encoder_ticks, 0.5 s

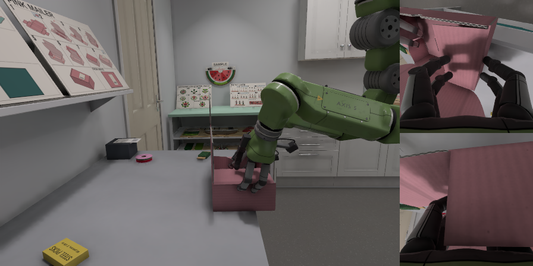R joints -12 -21 30 98 12 -77 -55, 545 -139 891, 67 -1 -74, 2 100 0, 0, tips 19 -4 146, 18 8 145, -18 3 144, -18 -10 146. L joints -2 -27 77 57 57 -108 -43, 528 85 950, 28 -39 -88, -5 90 -42, 60, tips 18 38 146, 18 -38 147, -18 -36 147, -18 37 147. Torso joints 756. Base. Camera 589 723 1215, 9 -97 -22, -100 -8 -4
1915,1808,2387,3160,2188,1171,1423,0,19,-4,146,18,8,145,-18,3,144,-18,-10,146,2024,1746,2924,2698,2698,816,1558,60,18,38,146,18,-38,147,-18,-36,147,-18,37,147,756,0,0,2048

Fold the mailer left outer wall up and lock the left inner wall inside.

1920,1810,2381,3153,2191,1181,1415,1,20,19,132,16,-27,122,-20,-27,125,-20,23,126,1975,1869,2917,2557,2667,706,1631,42,18,30,146,18,-28,146,-18,-26,145,-18,26,145,756,0,0,2048
